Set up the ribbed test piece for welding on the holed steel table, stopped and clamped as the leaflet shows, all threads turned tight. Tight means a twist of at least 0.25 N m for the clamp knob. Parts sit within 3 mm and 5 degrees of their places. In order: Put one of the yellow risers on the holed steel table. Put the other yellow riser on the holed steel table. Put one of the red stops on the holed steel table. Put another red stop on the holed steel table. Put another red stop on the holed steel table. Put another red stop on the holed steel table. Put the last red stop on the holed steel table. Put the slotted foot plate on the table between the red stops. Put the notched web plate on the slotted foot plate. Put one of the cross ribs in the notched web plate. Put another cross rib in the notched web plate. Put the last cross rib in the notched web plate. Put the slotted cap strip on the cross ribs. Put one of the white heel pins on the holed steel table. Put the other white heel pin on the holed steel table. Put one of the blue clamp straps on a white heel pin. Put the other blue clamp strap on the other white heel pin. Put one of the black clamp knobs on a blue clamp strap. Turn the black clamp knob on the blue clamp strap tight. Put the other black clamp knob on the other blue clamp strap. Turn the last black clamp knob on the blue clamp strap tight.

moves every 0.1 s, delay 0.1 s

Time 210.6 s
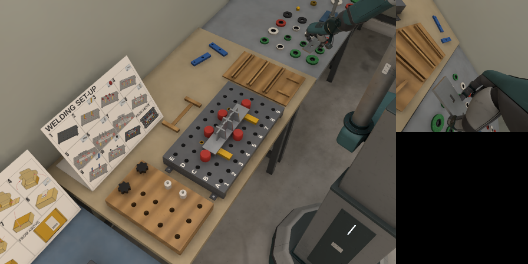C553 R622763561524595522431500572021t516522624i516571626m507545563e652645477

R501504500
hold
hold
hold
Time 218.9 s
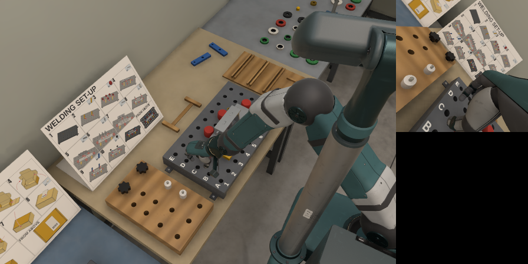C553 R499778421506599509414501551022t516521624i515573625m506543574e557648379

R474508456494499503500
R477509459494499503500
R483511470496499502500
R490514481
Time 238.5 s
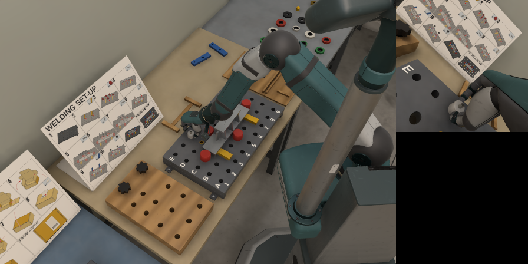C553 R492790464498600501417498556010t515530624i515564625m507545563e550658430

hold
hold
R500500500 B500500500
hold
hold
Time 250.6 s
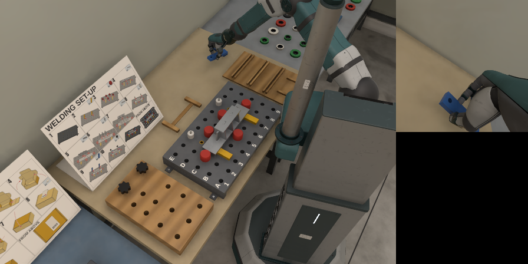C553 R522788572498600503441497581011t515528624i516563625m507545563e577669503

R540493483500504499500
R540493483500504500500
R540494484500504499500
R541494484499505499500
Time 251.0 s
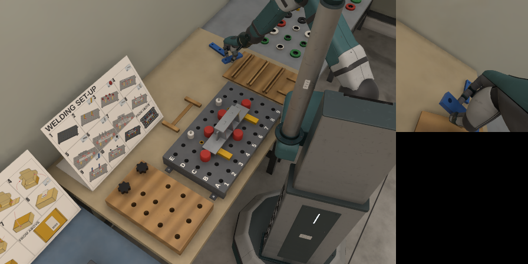C553 R538786564498600503446496584011t515528624i516563625m507545563e584660500

R541494484499505499500
R541493484500505500500
R541494484500506500500
R541494483499506500500
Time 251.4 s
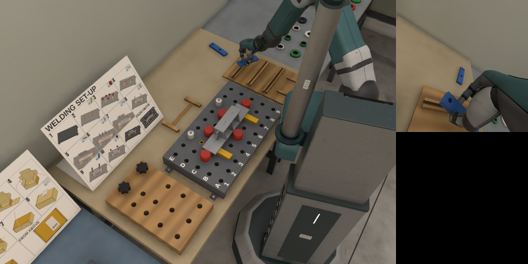C553 R554783557498600503452496588011t515528624i516563625m507545563e591653497

R541494483499506499500
R541493484500506499500
R541494484500507499500
R540494484500507500500
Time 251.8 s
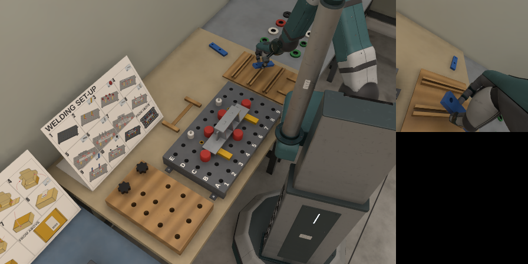C553 R568781551499600503459497591011t515528624i516563625m507545563e596648495

R534499487500506500500
R523506492500504499500
R513509496499502499500
hold
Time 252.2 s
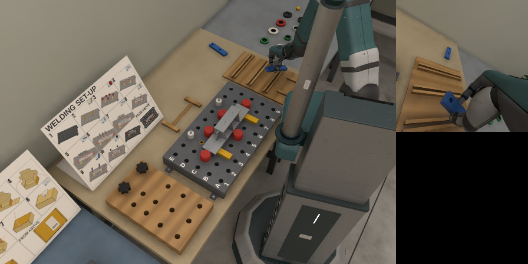C553 R580783546499600503466497594011t515528624i516563625m507545563e602646495

R502501500
hold
hold
hold
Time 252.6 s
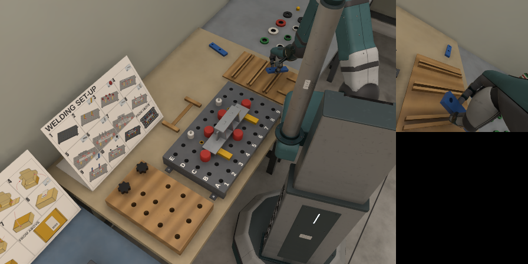C553 R581783546499600502467498594011t515528624i516563625m507545563e602647495

hold
B496500499
B490500497
B482500494
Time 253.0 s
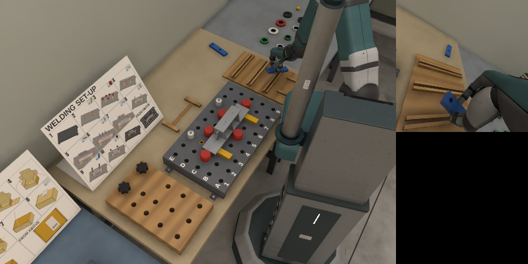C553 R580783544499600502467498594011t515528624i516563625m507545563e602647493

B475500490
B467500488
B461501485
B454501483
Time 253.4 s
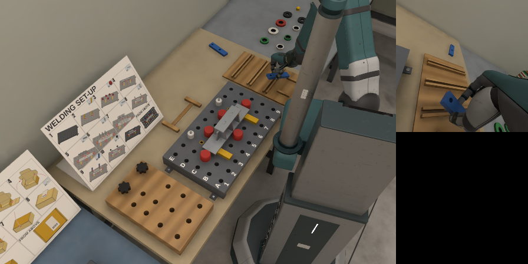C553 R580783535500600502469498595011t515528624i516563625m507545563e601647486

B448501483
B443501482
B438501480
R502499500 B434501478
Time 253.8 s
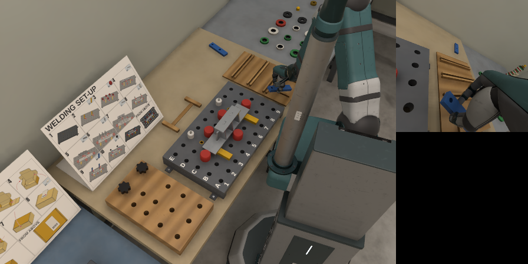C553 R579783513500600502475498597011t515528624i516563625m507545563e597647460

B430502477
B427502475
B425502477
B424502477
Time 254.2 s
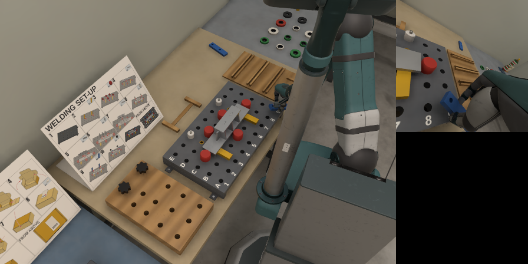C553 R577783487500600502482498598011t515528624i516563625m507545563e590647433

B424502475
B424502476
B425502476
B427502477
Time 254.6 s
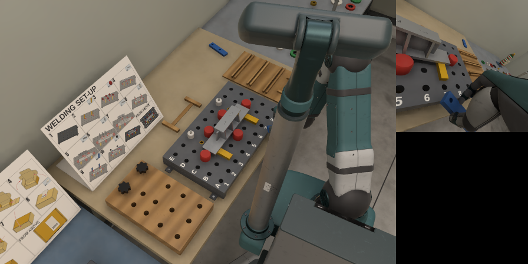C553 R572783459500600502489498599011t515528624i516563625m507545563e582647405

B430502477
B433501479
B437501480
B442501481
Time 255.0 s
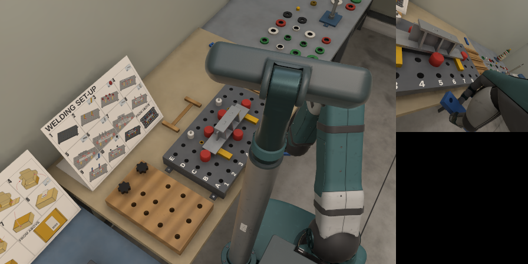C553 R566783435500600502495498600011t515528624i516563625m507545563e572647381

B447501482
R500500501 B453501485
B459501487
B466501489
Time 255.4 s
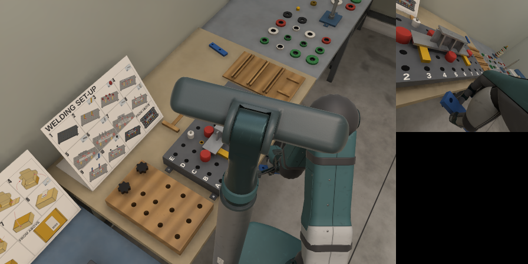C553 R560783418500600503500497600011t515528624i516563625m507545563e564647364

B473500492
B480500495
B488500497
hold
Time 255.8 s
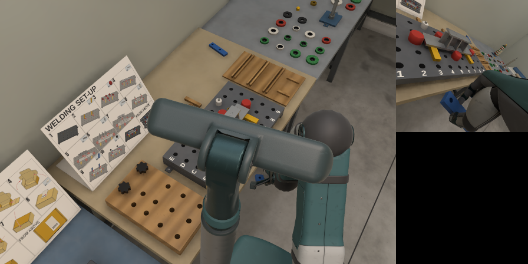C553 R557783411500600503502497600011t515528624i516563625m507545563e560647356

Rt502527490i504475489 B499500505
B500500516
B500500529
B500500540
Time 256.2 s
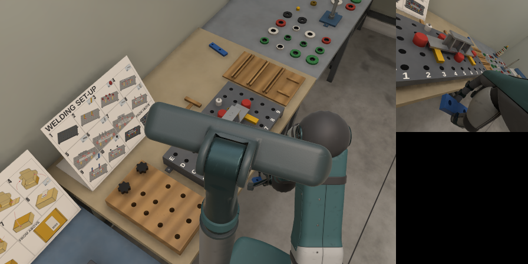C553 R552783411500600502497498600008t509530623i525561625m507545563e557647356

Rt510525491 B500500550
R500499500 B500500560
Rt514525491i495476488 B500500568
B500500575
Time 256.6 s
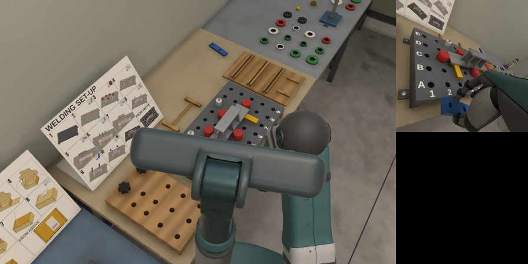C553 R532783410500600502481498598008t510530623i523562625m507545563e546647357

R500499500t514526491i497475488 B500500579
Rt508527490i504477490 B500500582
Rt501527490i504477490 B500500583
B500500583
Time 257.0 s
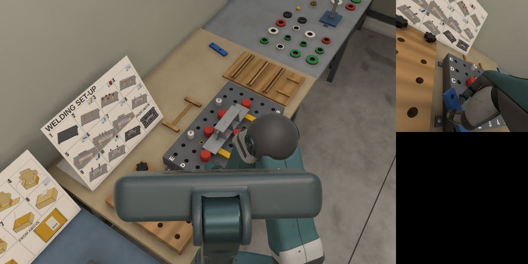C553 R505783403499600502459498591010t523529624i515562624m507545563e531647354

Rt497526491i505476490 B500500580
B500500576
Rt496526490i503475489 B500500571
Rt502527490i491475488 B500500564
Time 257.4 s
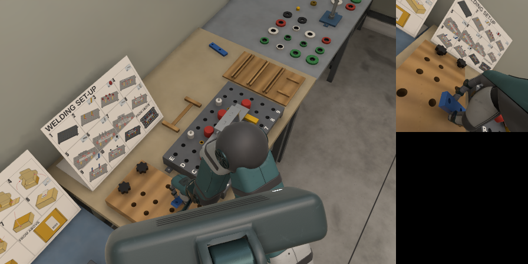C553 R481783390499600502440498580007t512530624i529561625m507545563e517647348

Rt510525491i492474487 B500500555
Rt512526491i501474489 B500500545
R501499500 B500500534
Rt503527490i504476490 B500500522
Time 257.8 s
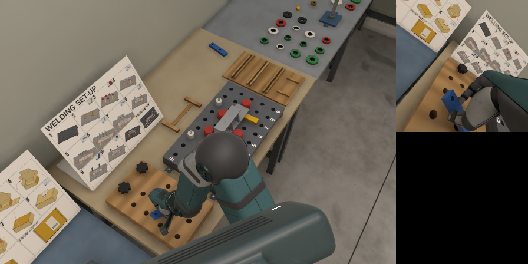C553 R468783380499600502430498571010t522528624i515562624m507545563e509647343

B500500511
R501499501t496526490
hold
hold
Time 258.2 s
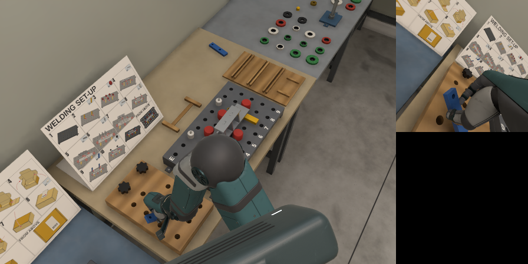C553 R466783378499600502428498570010t522529624i515563625m507545563e508646342

Rt497526490i505475489
hold
Rt497526490
hold
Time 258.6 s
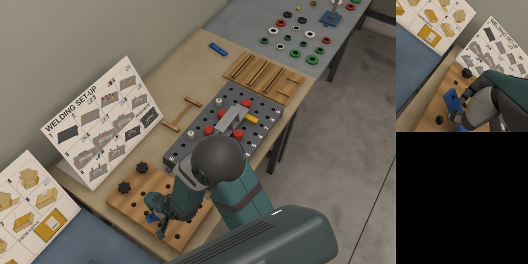C553 R466783378499600502428498570010t520529624i515563625m507545563e508646342

hold
R500493500
R501488502500501500500
R506486508499504501500
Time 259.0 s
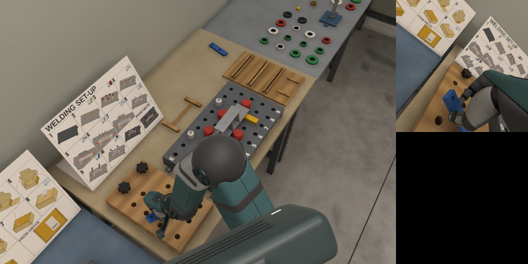C553 R466781378498600502428498570010t518529624i515563625m507545563e509646342

R510488517498508502500t499526491
R514490525498511502500
R516490530497513503500
R518491531497514503500
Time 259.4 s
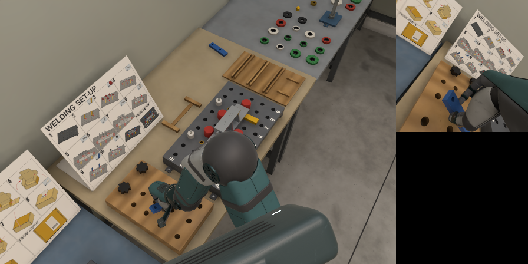C553 R470777386496600500437498578011t515528624i516563625m507545563e514643341

R519491532497515504500
R520491533498515504500
R520490533498514504500
R520490534498514504500
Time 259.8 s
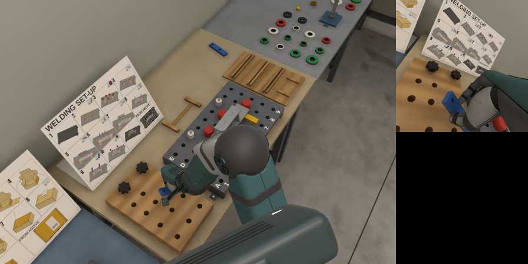C553 R478773400489599497458498591011t514528624i516563624m507545563e520642345

R521490534498514504500
R522490535498514504500
R522490535499514505500
R522490536499514505500
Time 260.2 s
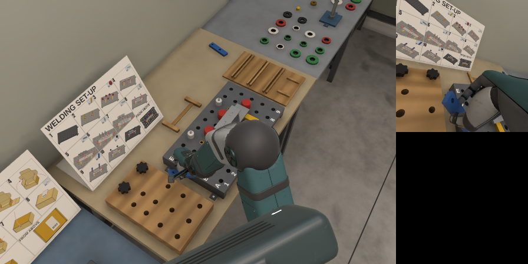C553 R486769413482598497477499597011t514528624i516563624m507545563e525642348

R522490536499514505500
R523489537499514505500
R524489537500514505500
R524489538500514505500
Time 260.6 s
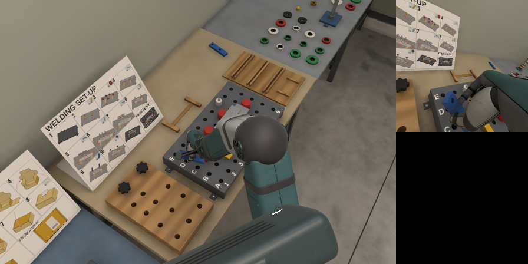C553 R494765428474597499497500600011t513528624i516563624m507545563e529644352

R524489538500514506500t504527490
R524489537500513505500
R524489537501512505500
R524489537501512505500
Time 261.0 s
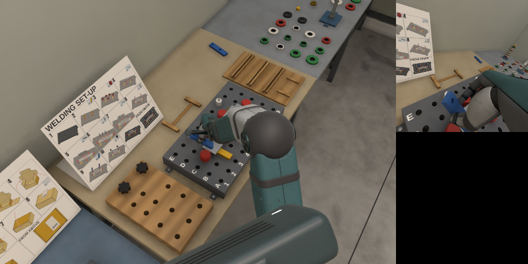C553 R502761444467594505516501599011t514528624i516563624m507545563e533646356

R524489538502512506500
R523489537502512506500
R523489537502511505500
R523490537502511505500
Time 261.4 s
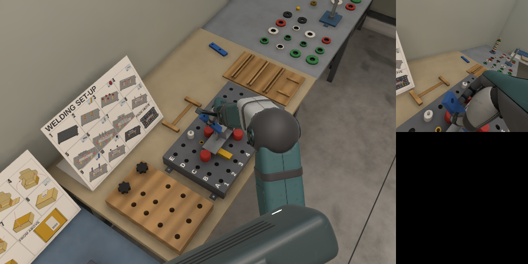C553 R511757460461591512532501595011t514528624i516563624m507545563e537650361

R523490537502510505500
R523489537502510505500
R523489536503510505500
R523489536503509505500
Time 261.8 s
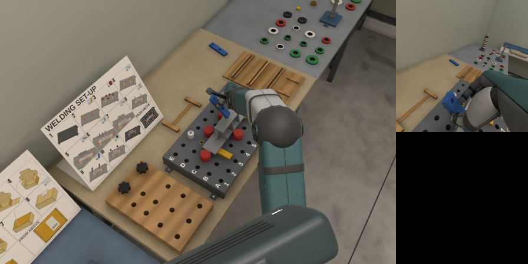C553 R520752475456588521545502589010t514528624i516563624m507545563e540655367

R523490536503509505500
R523493537503509505500
R522498536503508505500
R519511531503507504500
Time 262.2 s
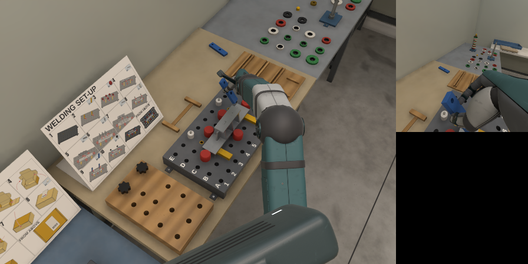C553 R528750490453584529556502583010t514528624i516563624m507545563e543663373

R516525525503505503500
R510536515502503502500t505527490
R505540507
R502536501
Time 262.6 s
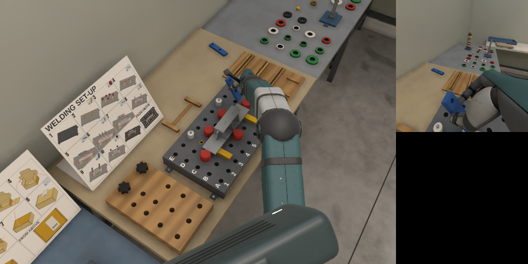C553 R532763498452581533560502580011t514528624i516563624m507545563e545675381

R501529499501500500500
R501516499
R501507499
hold
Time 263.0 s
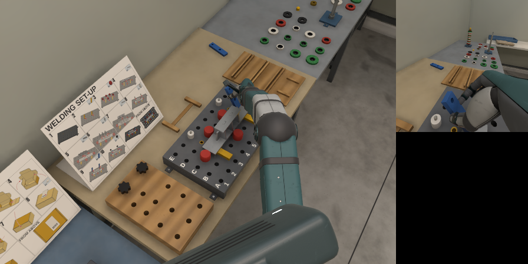C553 R533771498452581534560502580011t514528624i516563624m507545563e545679383

hold
hold
R501503498499501501500
R502507498
R498510500500501501500
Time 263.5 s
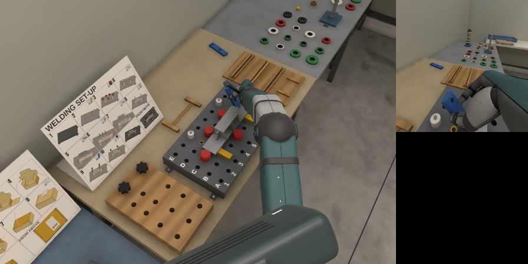C553 R533772498452581534560503580011t514528624i516563624m507545563e545680383

R494510504501500501500
R491511505502500501500
R491511505502500501500
R492513505502500501500
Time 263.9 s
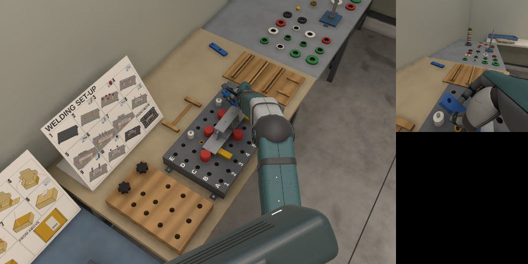C553 R530776499451580535560502580010t515528624i516563624m507545563e544683384

R493513505502500501500
R494514504502500501500
R495514503
R496510502502500500500
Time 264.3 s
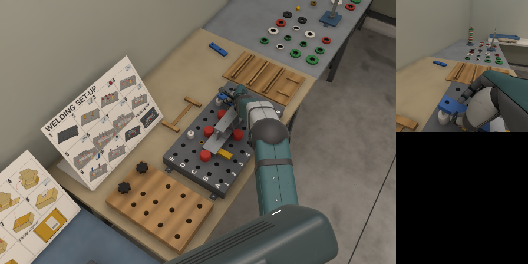C553 R527782501450578537560501580011t515528624i516563624m507545563e543691387

R498504501501500500500
R499500500
hold
hold
hold
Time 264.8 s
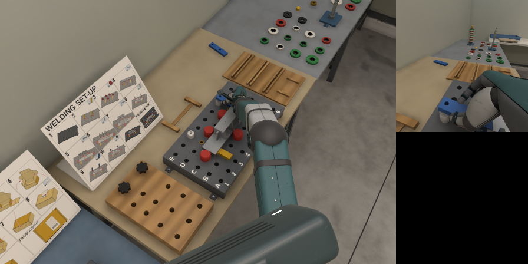C553 R527784502449578537560501580011t515528624i516563624m507545563e543692387

hold
R499499500
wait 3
R499499500500500500500
R498499501498499499500
R498500501
